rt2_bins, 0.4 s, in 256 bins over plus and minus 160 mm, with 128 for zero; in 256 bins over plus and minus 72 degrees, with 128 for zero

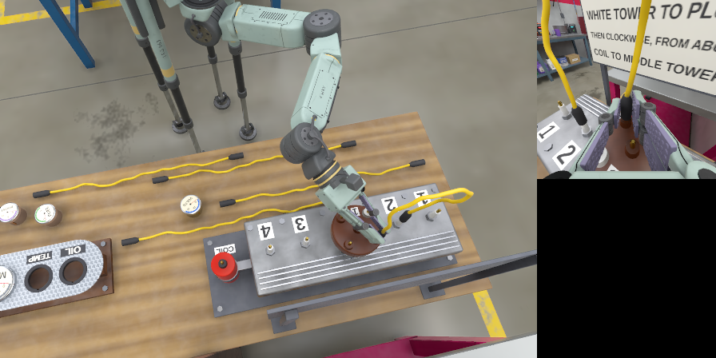R 999 -36 254, 93 16 -34, 17 -99 0, 17. Base. Camera 1036 -333 1022, -32 21 -92, 57 82 -1

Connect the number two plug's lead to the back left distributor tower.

0 128 128 113 128 128 128 254 128 128 128
